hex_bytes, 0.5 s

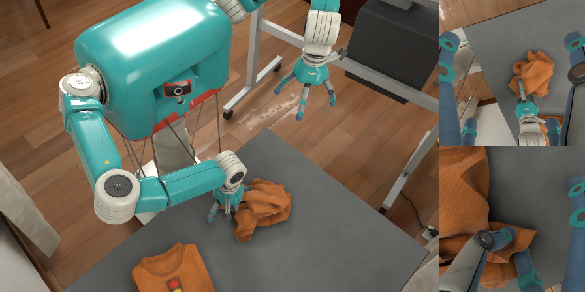R 23 1037 528, 0 100 1, -67 0 74, 0, tips 0 -4 123, 75 0 122, 0 5 127, -84 0 118. L 220 736 691, 1 100 0, 95 -1 -31, 126, tips 0 73 123, 73 0 123, 0 -73 123, -73 0 123. Base. Camera 1841, 0 81 59, 100 0 0

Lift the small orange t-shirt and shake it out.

7F97F961F800800800FFF800800800800800800800800800800800800800800800800800800000800800800800800800800800800800800800800800800
